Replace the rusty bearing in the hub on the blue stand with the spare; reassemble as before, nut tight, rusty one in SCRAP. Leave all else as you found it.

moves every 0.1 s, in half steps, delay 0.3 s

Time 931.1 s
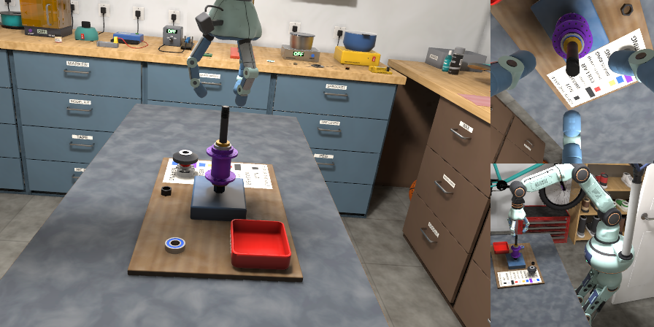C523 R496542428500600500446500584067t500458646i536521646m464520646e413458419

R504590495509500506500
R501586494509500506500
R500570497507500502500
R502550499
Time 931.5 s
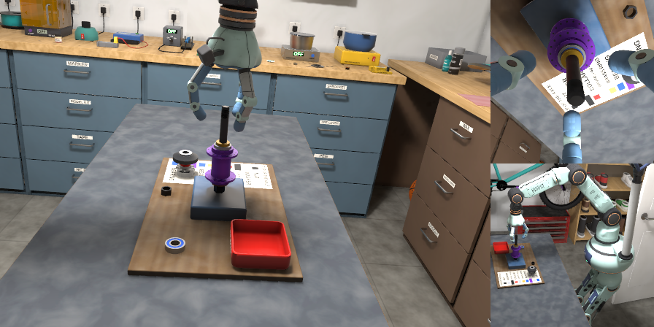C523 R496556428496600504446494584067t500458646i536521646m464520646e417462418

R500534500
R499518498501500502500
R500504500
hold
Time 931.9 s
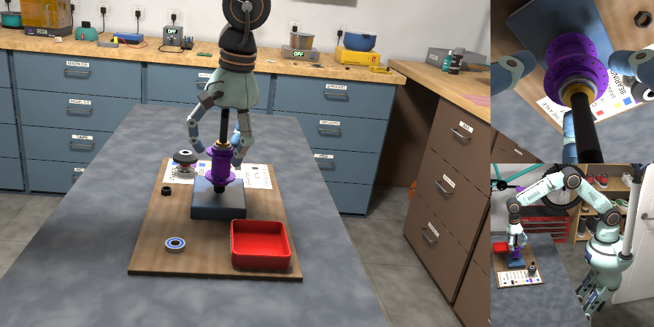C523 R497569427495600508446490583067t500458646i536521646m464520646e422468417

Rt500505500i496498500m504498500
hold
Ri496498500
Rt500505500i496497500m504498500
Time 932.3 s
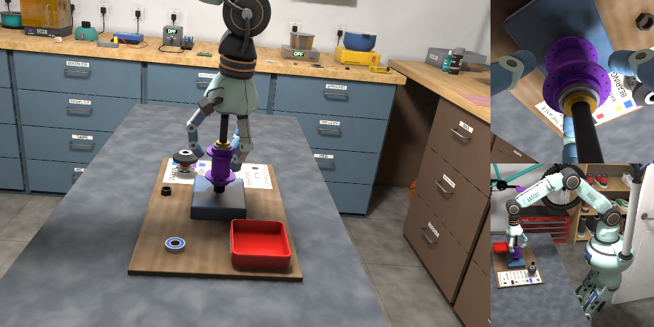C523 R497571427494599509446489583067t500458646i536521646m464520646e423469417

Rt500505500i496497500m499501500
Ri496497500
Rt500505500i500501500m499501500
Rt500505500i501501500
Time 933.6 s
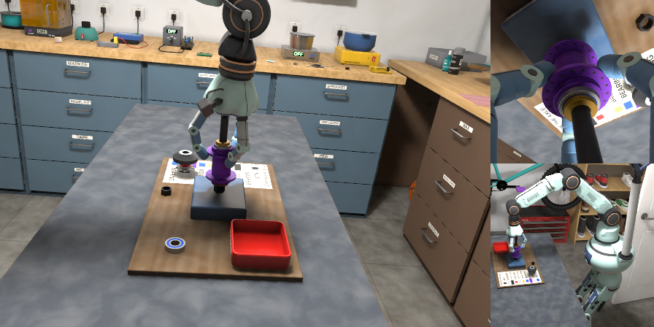C523 R496572427494599509446489583033t500481643i523511644m474513644e423470417

hold
Rm525486486
hold
R498482501
R500472500
R500460500
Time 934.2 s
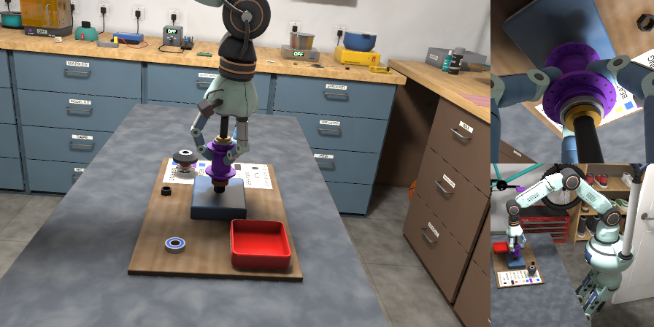C523 R497572427494599509446489583028t500483642i521509643m477513643e423470417

R500442500
R500436500i474492487
R500440500
R501450502
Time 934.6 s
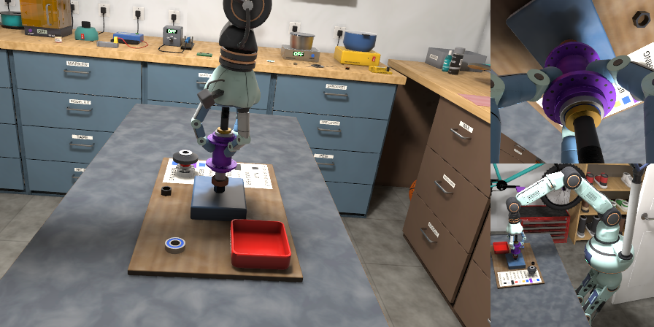C523 R497566427494599509446489583028t500483642i521509643m476512643e422468417

R500458503t500515492i474491486m526485485
R498460501
R500460500
R500464500
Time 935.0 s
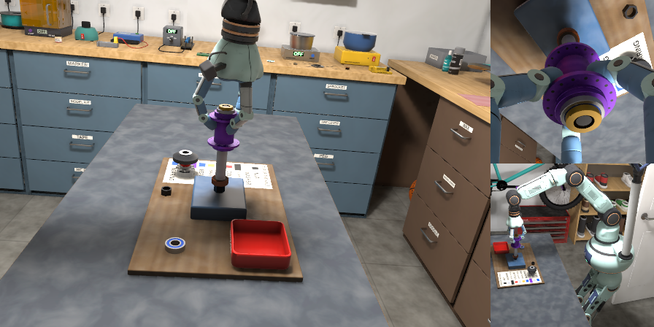C523 R497556427494599509446489583028t500483642i521510643m476512643e419465417

R500478500
R500488500
hold
hold
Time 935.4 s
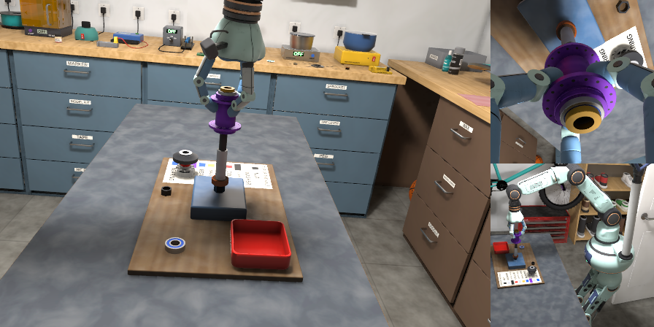C523 R497549427494599509446489583028t500483642i520510643m476512643e417463417

hold
R500474500
R500448500
R500432500
R502430506
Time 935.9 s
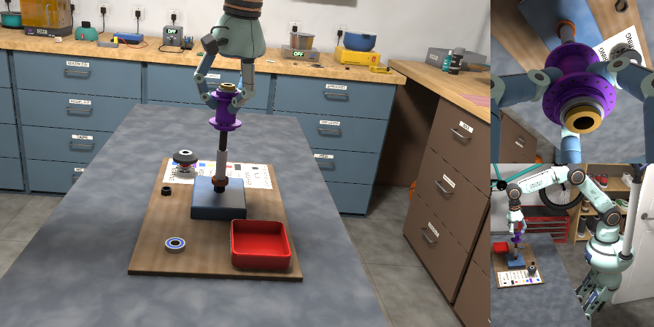C523 R497548427494599509446489583028t500483642i520510643m476512643e417463417

R508448527
R510474550t500514493m527486484
R518492577
R522502596
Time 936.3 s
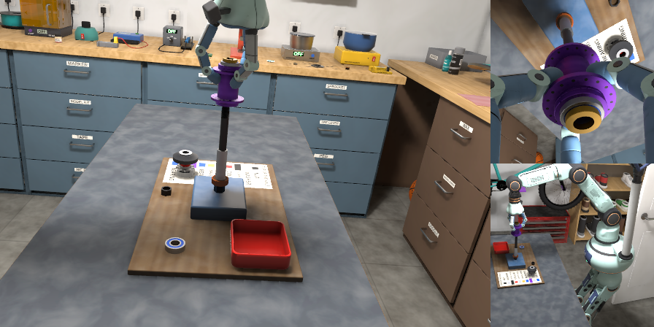C523 R497535428494599509446489583028t500483642i520510643m476512643e415460417

R523516603
R520532600
R517558582
R515580559
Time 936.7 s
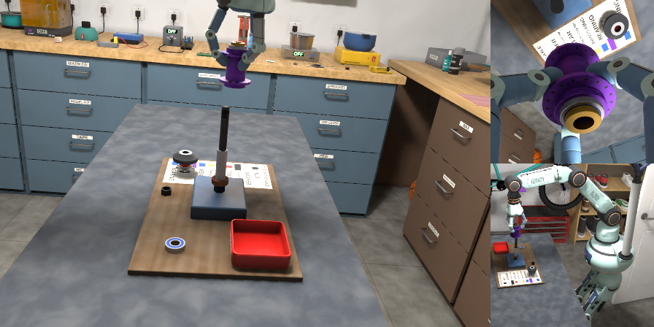C523 R500532443494599509446489583028t500483642i520510643m476512643e419465423

R508598534
R504606515
R500608503t500513493i475491486m528485483
R498608501
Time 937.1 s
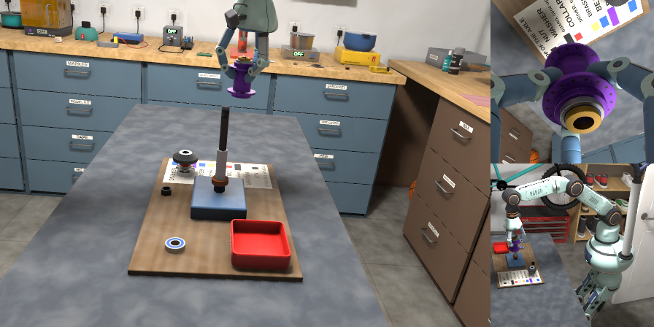C523 R504544461493599508446489583028t500483642i520510643m476512643e425475432

R499602498
R499590498
R499568498
R500546500
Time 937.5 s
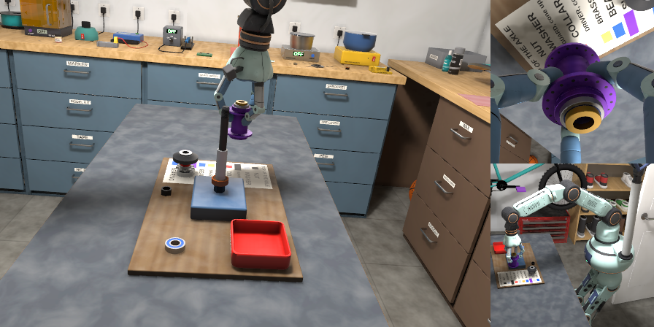C523 R504567463493599509446489583028t500483642i520510643m476511643e429481434

R500530500
R499524498499500498500t500510496i481493491m522489488
R499514498t500503499i493498498m508496497
R500504500500502500500t500499500i501500500m499500500
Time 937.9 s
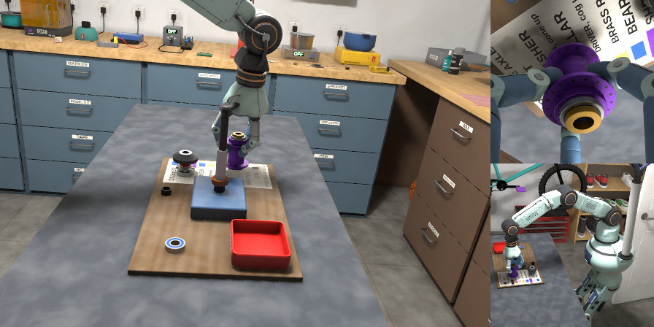C523 R504583463494599509446489583028t500483642i520510643m476511643e432487435

Rt500497500i502502501m498501501
Rt500495500i504502500m497502500
Rt500479503i514509502m487509502
Rt500479503i516511502m487510502
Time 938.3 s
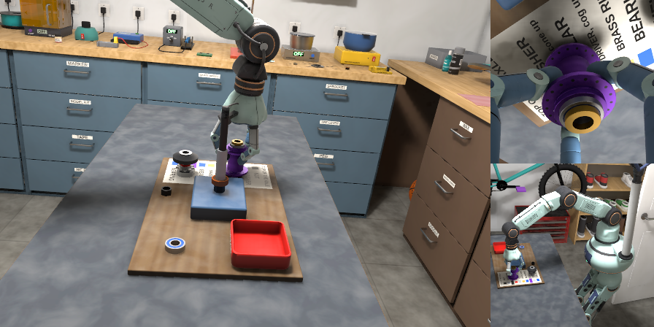C523 R504586462494599509446490584030t500482643i521510643m475512643e432488435

Rt500484503i511508502m492507502
Rt500493501m498502501
R500494500i501501501m501500501
R500470500499500498500
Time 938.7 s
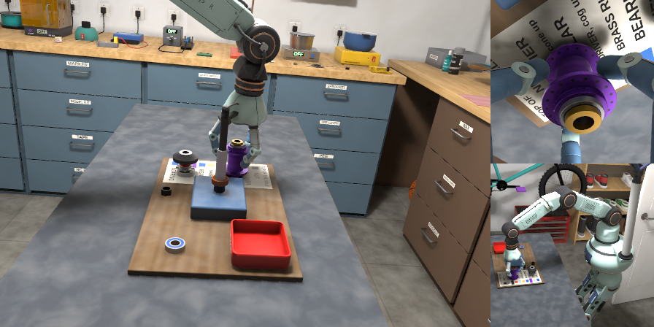C523 R504587463494599509446489584057t500466645i532517645m465518645e432489435

R500442500t500499501
R498412501499500498500
R500396503496500498500
R501386502
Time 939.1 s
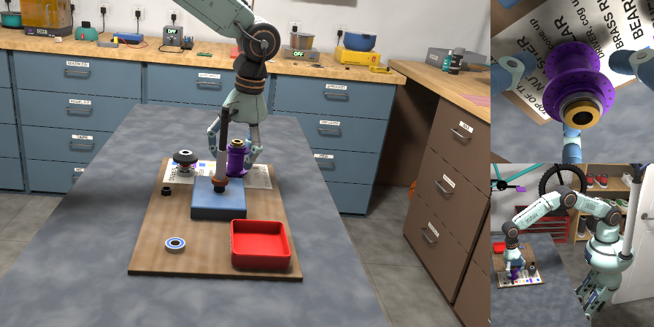C523 R504584462494599508446490584068t500459646i537521646m463521647e432487435

R499388496496500498500
R496396478496500498500
R490408457496500498500t500507500i495497500m505497500
R481440429496500498500t500513500i489494500m511494500
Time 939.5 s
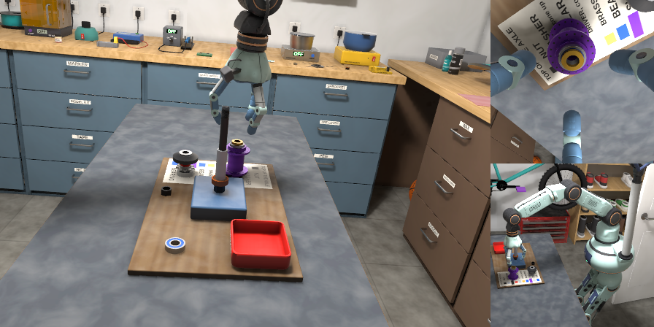C523 R504562463496600507446492584068t500458647i537521647m464521647e427478434

R476468405494498499500t500513500
R474486392494498499500t500511500i489494500m511494500
R473498395496500498500i495497500m505497500
R477502417i495497500m505498500
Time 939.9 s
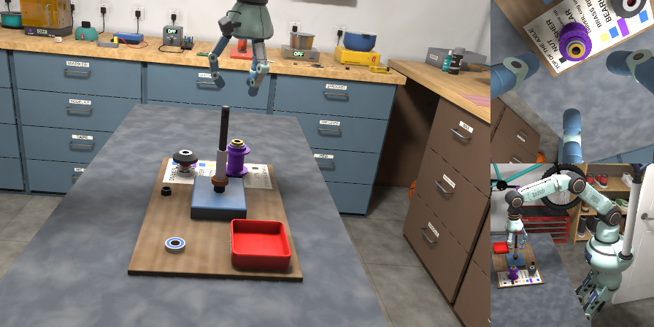C523 R502544454499600504446496584058t500464647i533519647m467519647e420468430

R484500442497500500500t500504499i496498499m504498499
R493500470t500500499i498499500m502499500
R499500488
R500500497t500499500
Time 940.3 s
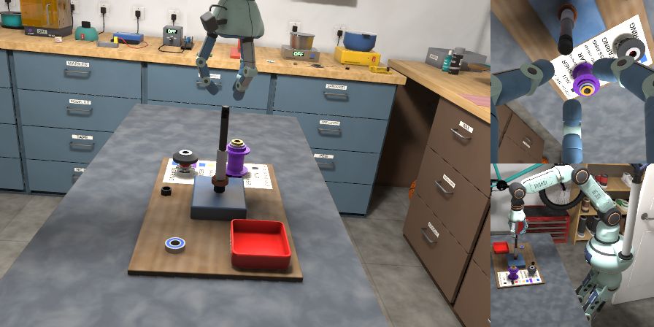C523 R497542432500600501446499584037t500475647i524514647m477513647e414459420

hold
hold
hold
R501528502
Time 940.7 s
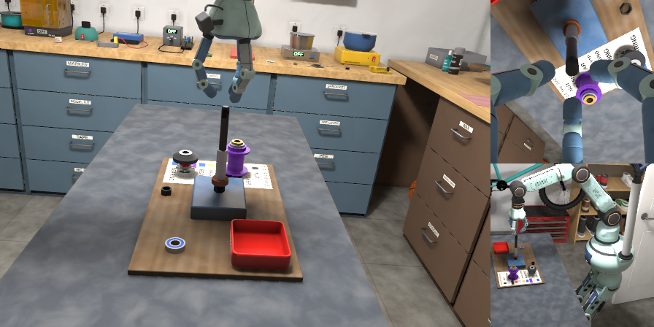C523 R496542428500600500446500584034t500475646i522513647m479513647e412458419

R501556502
R501580502
R501588502
R500582500
R500564500
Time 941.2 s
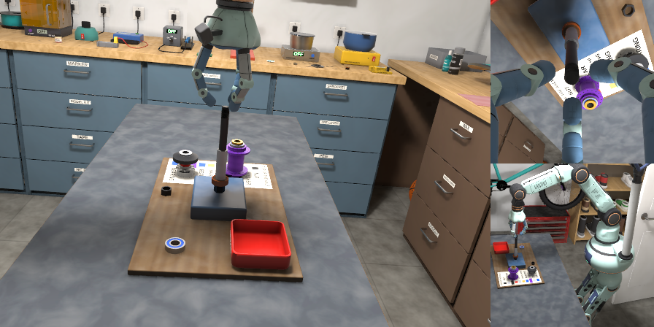C523 R496548428500600500446500584034t500475646i522513647m479513647e414460419

R498546501
R498532501t500504500i496497500m505497500
R500516500
R500506500t500504500i495497500
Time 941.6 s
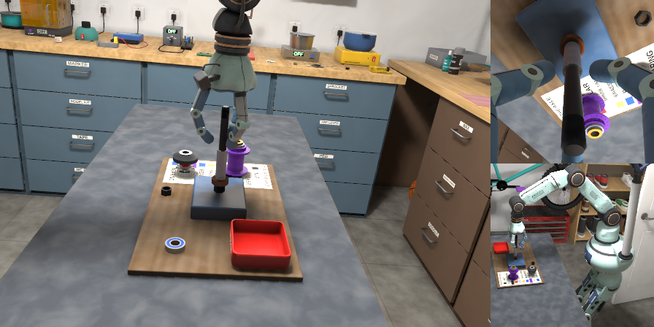C523 R496563428500600500446500584034t500475646i522513647m479513647e419465420

Rt500504500i495498500m505497500
R500500500t500504500i495498500m505497500
Rt500504500i495498500m505497500
Rt500504501i495497500m505497500
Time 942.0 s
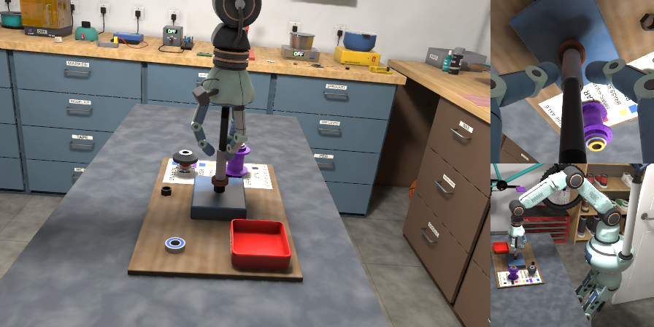C523 R496569429500600500446500584025t500479646i518510647m483510647e420466420

R500496500t500501500i499499499m502499499
R500480500t500504498i494496496m507496496
R500460500t500508495i489493493m512493493
R500436500t500511494i486492491m514492491
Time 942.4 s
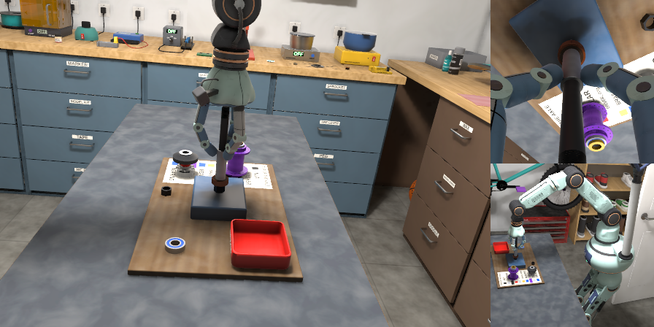C523 R496569429500600500446500584017t500483647i514508647m487508647e420466420

R500416500i486493493m513492492
R500406500
R500404500i487493493
R503402500
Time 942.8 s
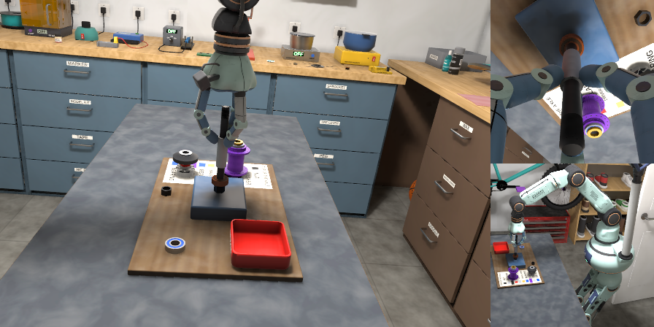C523 R496561429500600500446500584014t500484646i513507646m488507646e417463420

R500408500
R493424498
R480446493
R455472484
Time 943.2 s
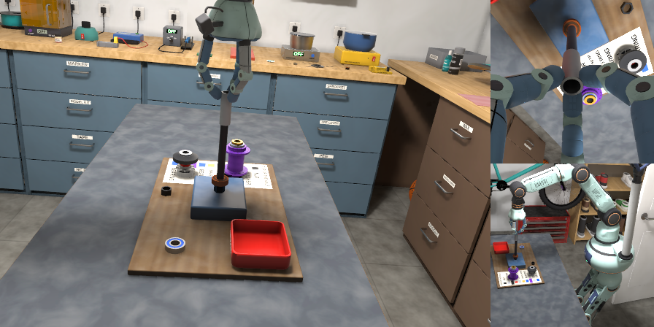C523 R496540429500600500446500584014t500484646i513507646m489507646e412458419

R431494475
R416514471
R416530471
R432560476
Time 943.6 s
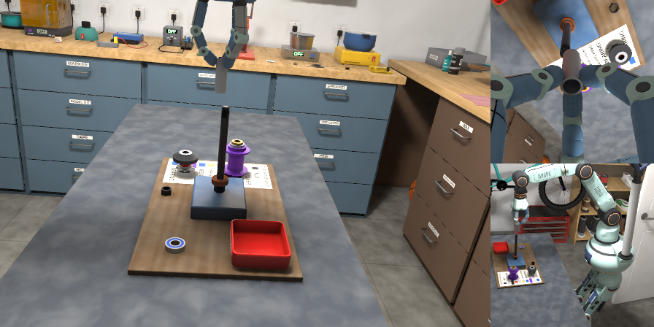C523 R491528427500600500446500584014t500484646i513507646m489507646e406453418

R455586484
R478604491
R493608498
R497610500
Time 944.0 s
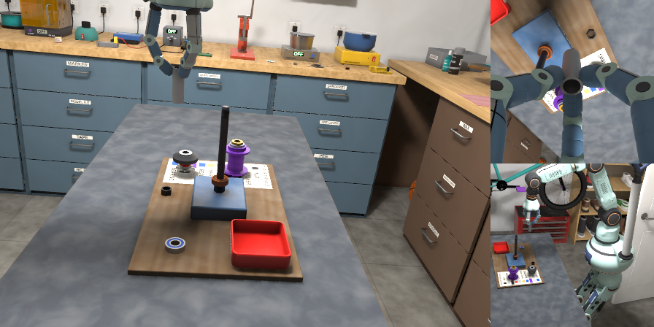C523 R474535421500600500446500584014t500484646i513507646m489507646e393445415

R498606501m511492493
R500602500
R500590500
R500570500
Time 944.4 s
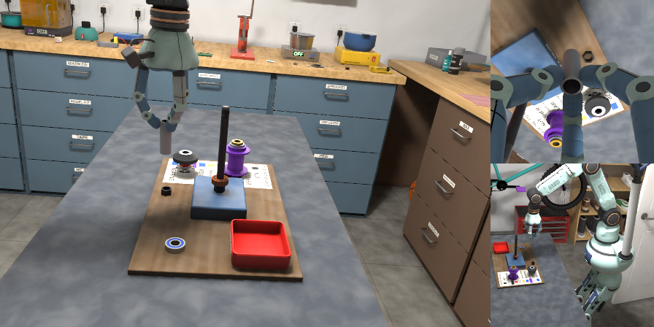C523 R472558420500600500446500584014t500484646i513507646m489507646e399448415

R498546501
R498532501
R500524500t500507497i490495495m509494495
R500514500t500502499i496498499m503498499
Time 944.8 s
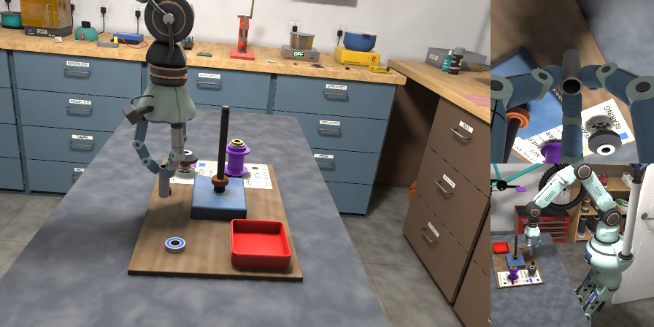C523 R472578420499600500446500584014t500484646i513507646m488507646e409455416

Rt500499500i501500500m499501500
R500500500t500497500i503502500m497502500
Rt500495500i504503500m496502500
Rt500491500i508505500m491505500
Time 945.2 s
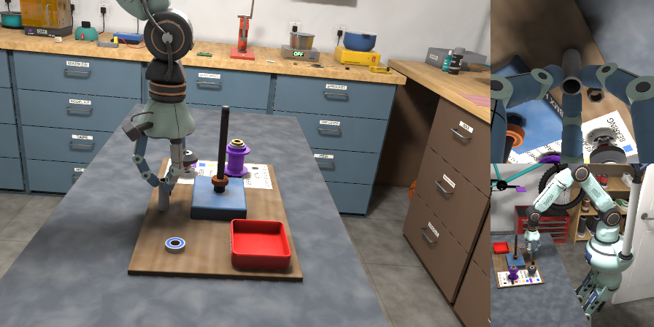C523 R472583420500600500446500584014t500483646i513508646m488507646e412458416

Rt500495500i506504500
Ri504502500m495503500
R500496500
R502476499
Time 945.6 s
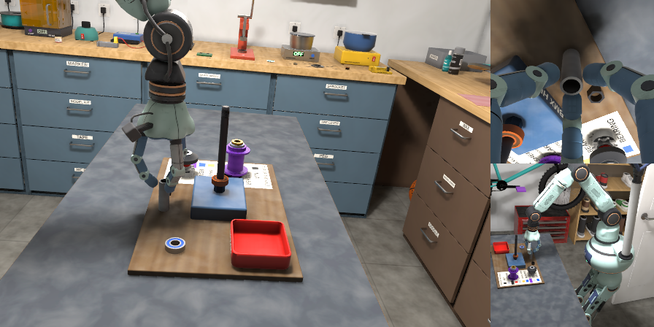C523 R472583420500600500446500584025t500478646i517510647m484509647e412458416

R506458495503504500500t500496500i504502500m496502500
R522462483515520504500
R542478469530536510500
R562496456544550515500
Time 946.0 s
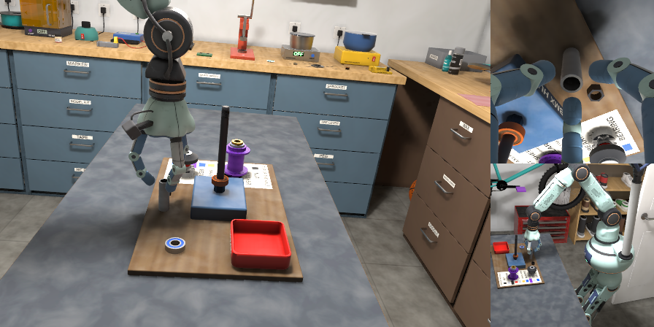C523 R472581420500600500446500584033t500475646i521512647m479512647e411457416

R575504453548558517500
R577508472540550513500
R568510501528534507500
R553512530514518502500
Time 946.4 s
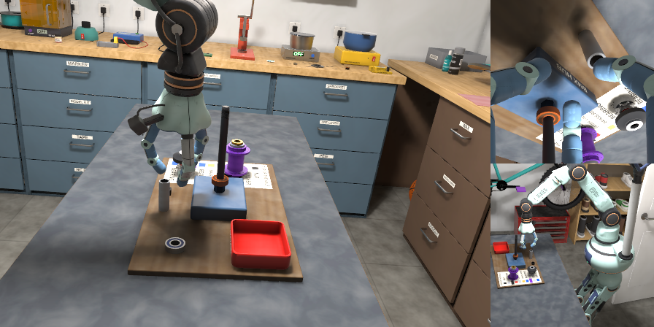C523 R480576415496598520468479593041t500471646i525514647m475514647e415461408

R536512551
R518508554
R504504545
R498502527
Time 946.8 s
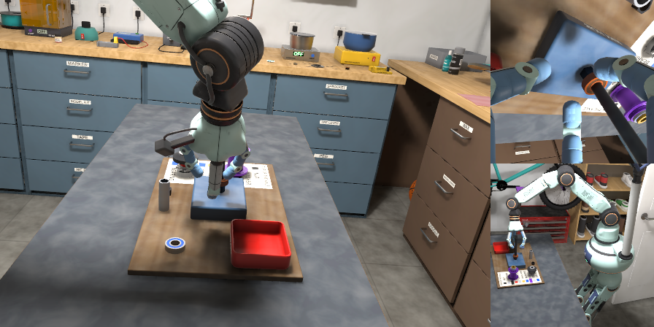C523 R494577414498591542495458591042t500471646i525514647m475514647e425473401

R498500511
hold
R500500500
hold
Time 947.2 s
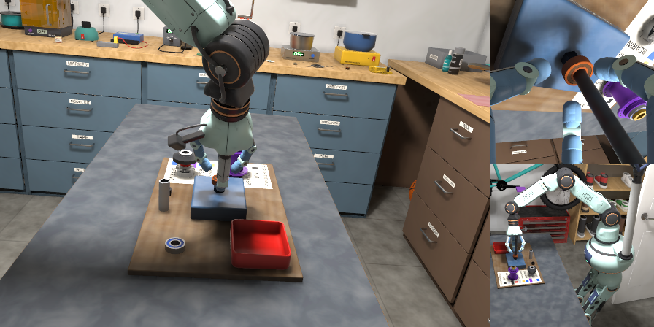C523 R496579424498591542496458591042t500471646i525514647m475514647e426474405

hold
R500514503
R499526506
R499530506
R500524503t500504500i496498500m505498500
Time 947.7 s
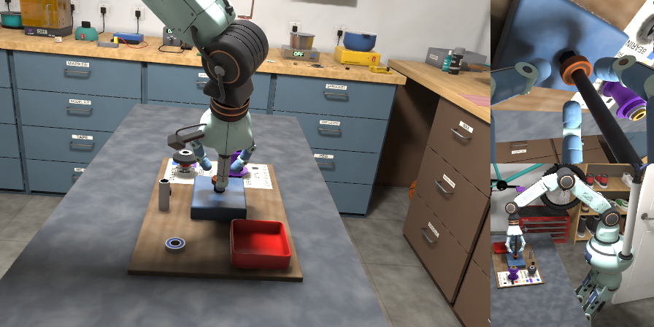C523 R496579424498591542495458591042t500471646i525514647m475514647e426474406

R500516503
Rt500504500i496498500
R500504500t500504501i499500500m500500499
Rt500501499i496498498m504498498
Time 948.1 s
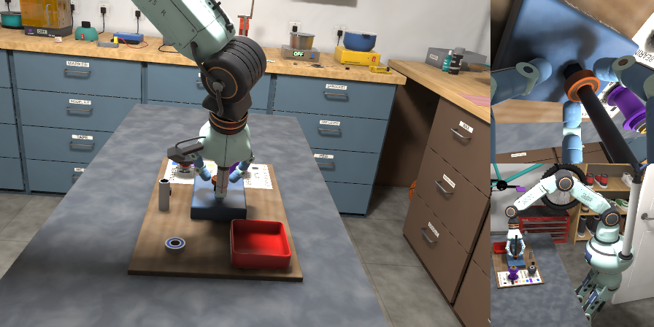C523 R496584425498591542495458591038t500473646i524514647m476514647e428476406

Rt500503499i493496497m508496497
Rt500502498i493496497m508495497
Rt500503499i492496497m509495497
hold
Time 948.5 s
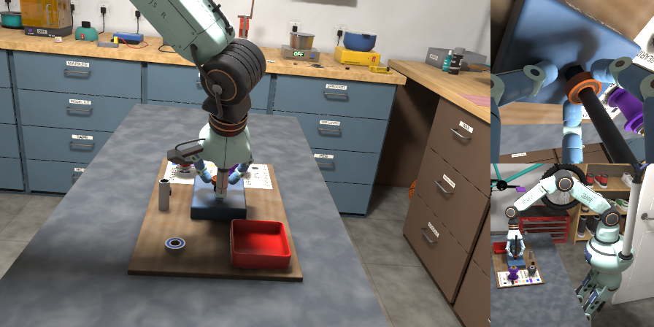C523 R496585425498591542495458591034t500477646i522513646m477513646e428477406

Ri493497498
hold
R500496500
R499486498
R499470498
R500454497
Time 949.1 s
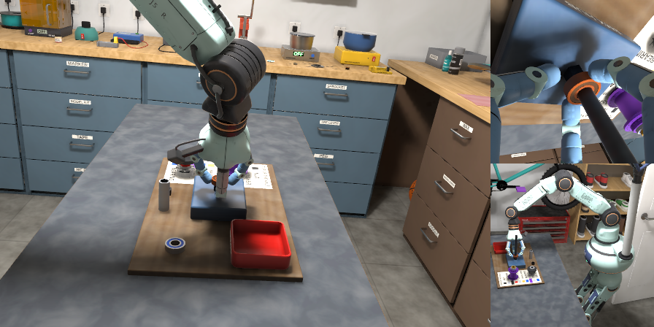C523 R496585425498591542495458591030t500480645i522511646m478511646e428477406

R502444499
R502436499497500500500
R500434500484500499500
R500432503467498500500
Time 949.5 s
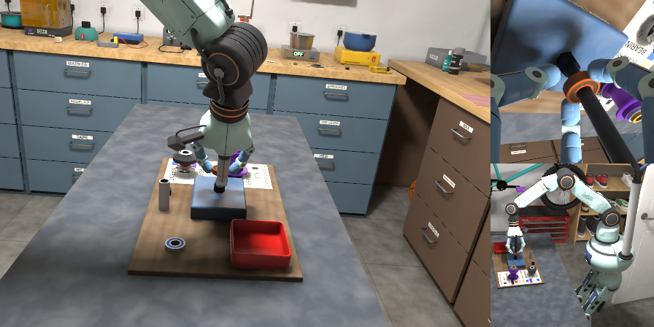C523 R496578425498591542495458591029t500480645i522511646m478511646e426474406

R499430506457498500500
R500430507456500498500
R501440504463500498500
R502452503469500498500
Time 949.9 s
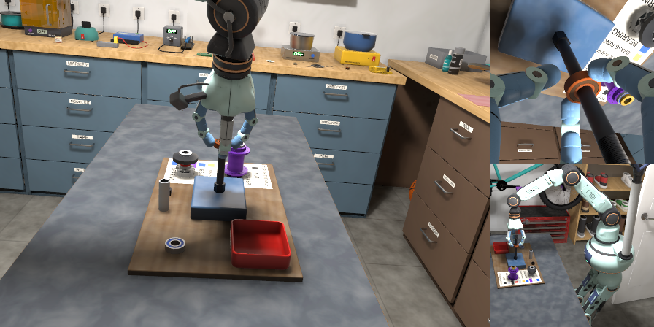C523 R496564425499596527495473596029t500480645i522511646m479510646e421466410

R501472502480500500500
R501488502
hold
hold
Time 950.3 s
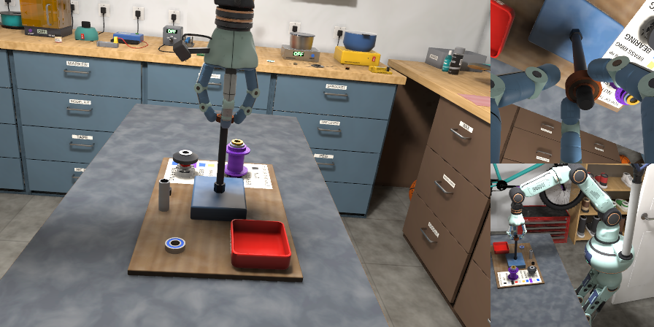C523 R496552426500600502495498600029t500480645i522510646m479510646e415461417

R500474500
R500448497
R506444488500494500500
R515460474500488500500
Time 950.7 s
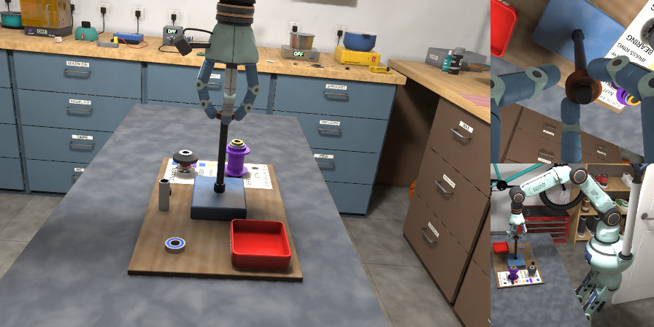C523 R496551426500600500495500600029t500480645i522510646m479510646e415461418

R533480448500474500500
R546498425500462500500
R554512412500454500500
R557520407500450500500
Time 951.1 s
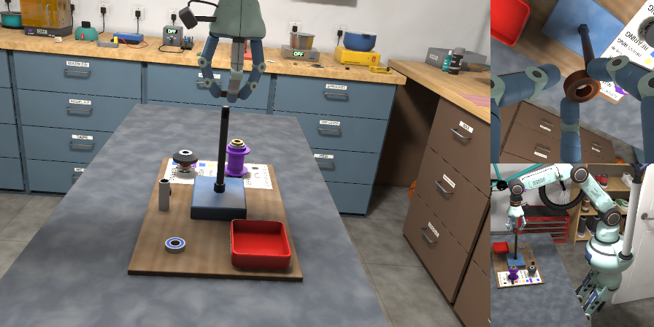C523 R499540421500600500488500599029t500480645i522510646m479509646e414459417

R553540410500448500500
R545562424500454500500
R533586445499472498500
R522602466
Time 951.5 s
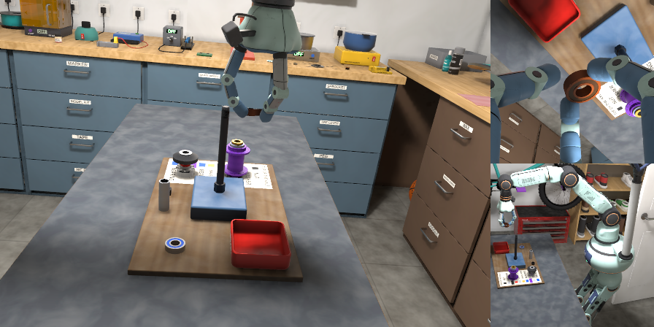C523 R510544402500600500454500589029t500480645i522510646m479509646e423469409

R511612482
R504614495
R500610500
R498600501
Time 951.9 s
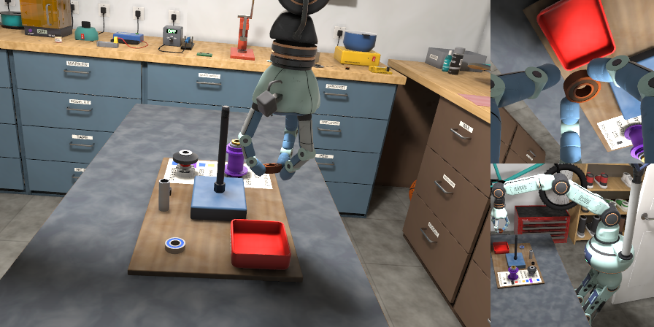C523 R516560392500600500440500580029t500480645i522510646m479509646e432483403

R500576500
R500552500
R498536501
R498526501m507499498
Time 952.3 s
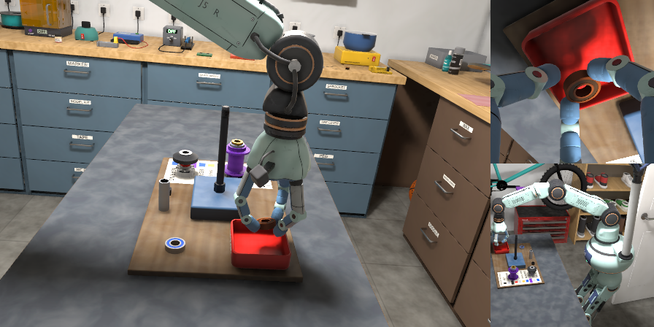C523 R517586391500600500440500580029t500480645i522510646m479509646e436492402

R500514500t500498501i495500499m504500499
Rt500494501i499502499m500503500
Rt500491502i503504500m496505501
Ri503505500
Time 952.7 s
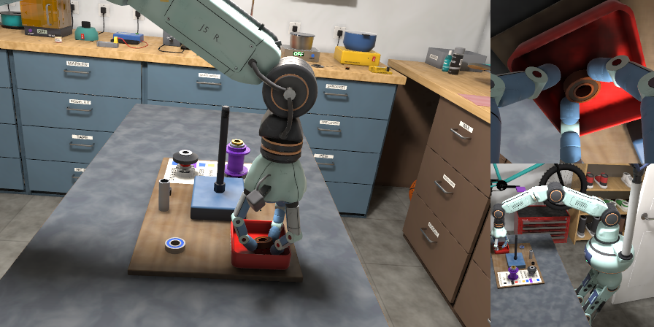C523 R517592391500600499440501580029t500480645i522510646m479509646e438496402

Rm496505501
hold
R501496502m497503500
R500472500
